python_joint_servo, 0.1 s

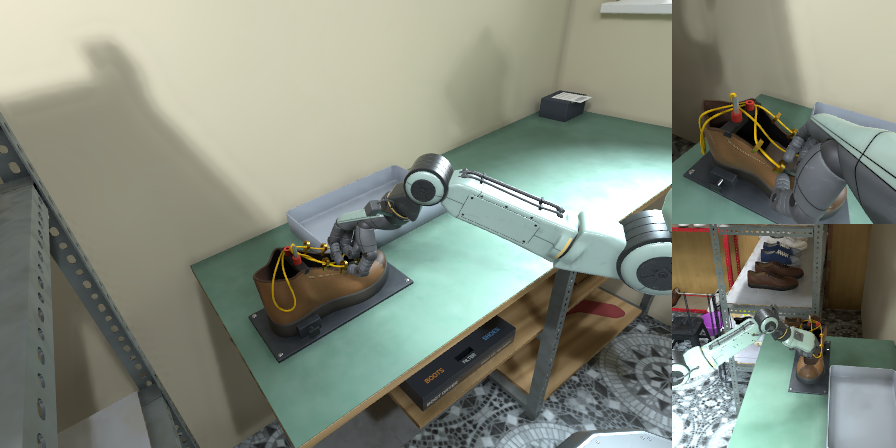R joints -6 16 95 -1 -69 40, 714 108 95, 16 40 -90, 90 -43 -3, 8, tips 22 37 129, 24 76 131, 8 52 90, -13 49 80. Torso joints 674. Base. Camera 352 628 622, 48 -68 -55, -85 -50 -13
arm.servo_j([-0.111, 0.283, 1.662, -0.014, -1.206, 0.706])
arm.gripper.move(0.008)
arm.move_thumb(0.022, 0.037, 0.129)
arm.move_index(0.024, 0.076, 0.131)
arm.move_middle(0.008, 0.052, 0.090)
arm.move_ring(-0.013, 0.049, 0.080)
torso.move(0.674)
base.move(0.000, 0.000, 0.000)

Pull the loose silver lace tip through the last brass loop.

arm.servo_j([-0.115, 0.280, 1.669, -0.031, -1.210, 0.715])
arm.gripper.move(0.003)
arm.move_thumb(0.022, 0.040, 0.129)
arm.move_index(0.024, 0.071, 0.131)
